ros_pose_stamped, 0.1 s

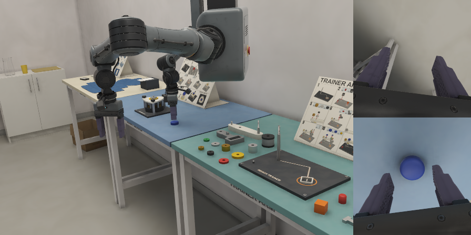R 315 -278 48, 0 0 -100, -22 98 0, 62. L 380 340 172, 0 0 -100, 100 -1 0, 67. Base. Camera -188 1470 601, 26 -92 -30, -97 -25 -7
right_pose: {position: {x: 0.3147, y: -0.2778, z: 0.0482}, orientation: {x: -0.109, y: 0.994, z: -0.001, w: 0.001}}
right_gripper: {position: 0.0618}
left_pose: {position: {x: 0.3795, y: 0.3402, z: 0.1725}, orientation: {x: 0.710, y: 0.705, z: 0.000, w: 0.001}}
left_gripper: {position: 0.0672}
base: {forward: 0.0000, left: 0.0000, turn_left: 0.000}

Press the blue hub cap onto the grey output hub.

right_pose: {position: {x: 0.3145, y: -0.2782, z: 0.0432}, orientation: {x: -0.128, y: 0.992, z: -0.001, w: 0.001}}
left_pose: {position: {x: 0.3794, y: 0.3403, z: 0.1724}, orientation: {x: 0.710, y: 0.705, z: 0.000, w: 0.001}}
